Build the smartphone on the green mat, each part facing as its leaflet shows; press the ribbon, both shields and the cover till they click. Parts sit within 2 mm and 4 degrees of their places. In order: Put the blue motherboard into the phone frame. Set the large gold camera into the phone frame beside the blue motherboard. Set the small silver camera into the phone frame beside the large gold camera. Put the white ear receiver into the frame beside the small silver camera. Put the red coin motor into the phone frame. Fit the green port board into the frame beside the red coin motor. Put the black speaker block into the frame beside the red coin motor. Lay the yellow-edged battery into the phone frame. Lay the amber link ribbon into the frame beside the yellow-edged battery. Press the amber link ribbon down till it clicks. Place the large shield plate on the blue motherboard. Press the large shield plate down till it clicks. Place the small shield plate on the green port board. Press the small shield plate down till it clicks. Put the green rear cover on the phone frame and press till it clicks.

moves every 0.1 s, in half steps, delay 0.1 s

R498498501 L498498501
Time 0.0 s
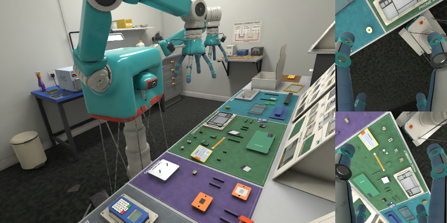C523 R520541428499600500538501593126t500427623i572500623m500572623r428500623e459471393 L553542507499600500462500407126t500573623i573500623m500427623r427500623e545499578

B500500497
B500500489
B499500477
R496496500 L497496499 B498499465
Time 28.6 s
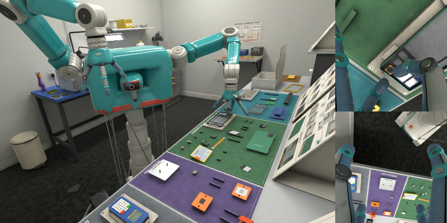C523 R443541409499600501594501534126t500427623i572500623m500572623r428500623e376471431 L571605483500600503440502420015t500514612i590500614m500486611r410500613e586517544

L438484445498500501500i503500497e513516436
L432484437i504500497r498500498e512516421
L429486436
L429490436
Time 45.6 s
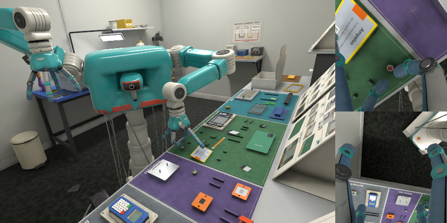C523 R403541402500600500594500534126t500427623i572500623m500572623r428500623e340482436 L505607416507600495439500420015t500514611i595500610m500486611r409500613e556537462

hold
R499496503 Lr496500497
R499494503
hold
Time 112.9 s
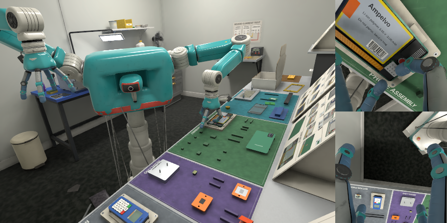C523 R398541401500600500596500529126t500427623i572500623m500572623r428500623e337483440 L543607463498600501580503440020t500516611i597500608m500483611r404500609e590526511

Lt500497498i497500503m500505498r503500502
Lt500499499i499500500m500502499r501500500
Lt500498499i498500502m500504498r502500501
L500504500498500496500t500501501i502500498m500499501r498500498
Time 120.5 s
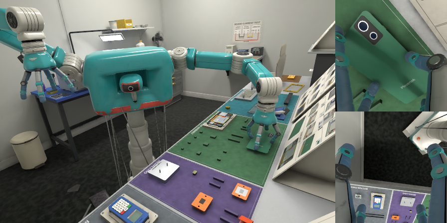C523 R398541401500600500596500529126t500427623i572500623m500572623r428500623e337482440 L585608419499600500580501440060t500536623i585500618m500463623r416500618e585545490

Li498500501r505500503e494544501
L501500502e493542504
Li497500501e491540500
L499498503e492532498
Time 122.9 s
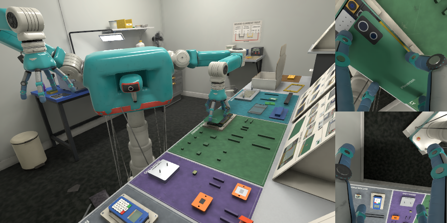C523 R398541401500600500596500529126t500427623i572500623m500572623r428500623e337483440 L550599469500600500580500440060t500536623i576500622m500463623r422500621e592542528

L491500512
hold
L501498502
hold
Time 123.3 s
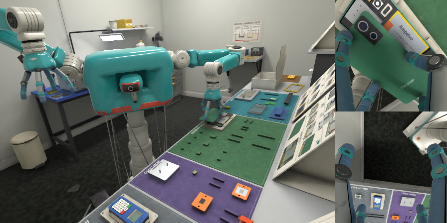C523 R398541401500600500596500529126t500427623i572500623m500572623r428500623e337483440 L547600473500600500580500440060t500536623i576500622m500463623r422500621e592540530

hold
L507500501
L518502499
L532504501
L543508504
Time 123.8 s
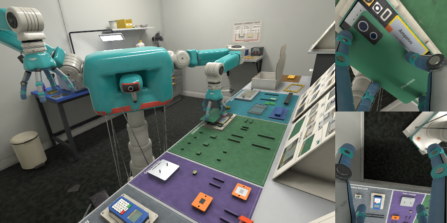C523 R398541401500600500596500529126t500427623i572500623m500572623r428500623e337483440 L549601473500600500580500440060t500536623i576500622m500463623r422500621e591539531

L538508502
L523504501499498498500
L510506501
L503508501500500500500
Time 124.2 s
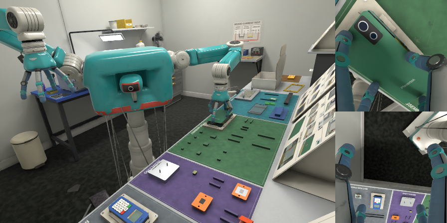C523 R398541401500600500596500529126t500427623i572500623m500572623r428500623e337483440 L557603473500600500580500440060t500536623i576500622m500463623r422500621e591533535

L498508501
L498508501
L500512500
L501514502
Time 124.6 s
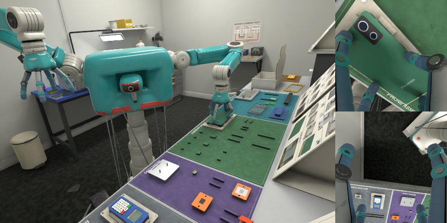C523 R398541401500600500596500529126t500427623i572500623m500572623r428500623e337483440 L557605473500600500580500440060t500536623i576500622m500463623r422500621e591535535

L501516502
L501522502
L501522502
hold
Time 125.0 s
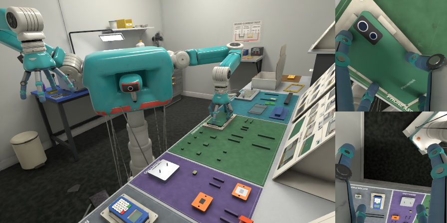C523 R398541402500600500596500529126t500427623i572500623m500572623r428500623e337483440 L557606473500600500580500440060t500536623i576500622m500463622r422500621e591537535

hold
L503502501t500492498i501500499m500512499r498500499
L501484502t500499500i509500495m500504501r492500495
L501474502t500508500i514500492m500494501r487500491
L499468503t500511500i515500491m500491500
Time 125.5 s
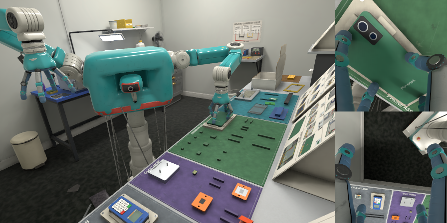C523 R398541401500600500596500529126t500427623i572500623m500572623r428500623e337483440 L557605473499600501580501440060t500536623i578500621m500462623r419500620e591536535

L503472505t500511500i513500491m500490500r490500492
L511474508t500505500i509500493r492500494
L521460514i505500496r495500496
L525446521m500499500
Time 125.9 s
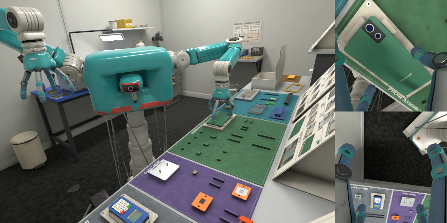C523 R398541401500600500596500529126t500427623i572500623m500572623r428500623e337483440 L558599474500600500580500440079t500547623i594500610m500454623r406500610e590528537

L527438524500502500500e431338507
L529436521e426368510
L526448515e445422516
L517466514500498500500e471468518
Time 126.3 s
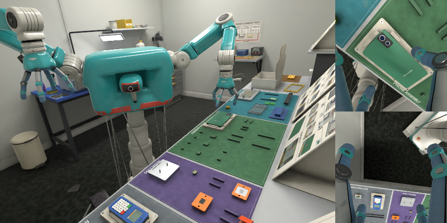C523 R398541401500600500596500529126t500427623i572500623m500572623r428500623e337483440 L564587478500600500580500440080t500547623i596500609m500453623r404500609e577497540

L509482509
hold
hold
hold
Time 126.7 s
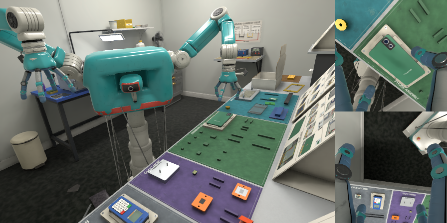C523 R398541401500600500596500529126t500427623i572500623m500572623r428500623e337483440 L567582480500600500580500441080t500547623i596500609m500453623r404500609e572492542

hold
hold
hold
hold
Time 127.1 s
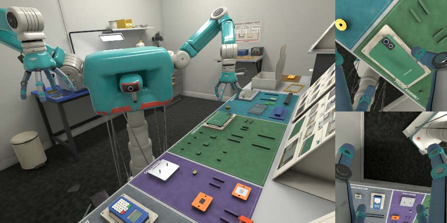C523 R398541401500600500596500529126t500427623i572500623m500572623r428500623e337483440 L567583480500600500580500441080t500547623i596500609m500453623r404500609e573492542

hold
hold
hold
hold
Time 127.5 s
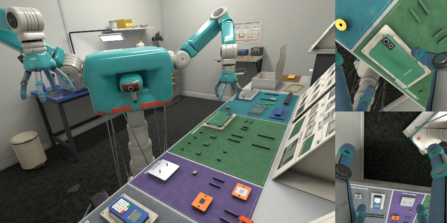C523 R398541401500600500596500529126t500427623i572500623m500572623r428500623e337483440 L567583480500600500580500440080t500547623i596500609m500453623r404500609e573492542

done
